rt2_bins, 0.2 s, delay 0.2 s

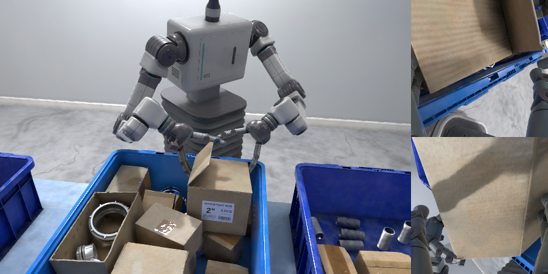R 476 -360 280, 58 53 -63, -38 -51 -77, 126, tips 0 -75 145, 12 82 143, -12 82 143. L 480 -241 255, -17 -82 -54, -78 -22 58, 126, tips 0 75 145, 12 -82 143, -12 -81 143. Camera 1147 -884 855, -68 53 -50, 61 79 1

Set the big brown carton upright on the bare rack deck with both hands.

0 128 130 128 128 128 128 1 128 128 128 128 125 129 128 125 129 127 126 128 128 128 128 3 128 128 128 128 131 128 128 131 128
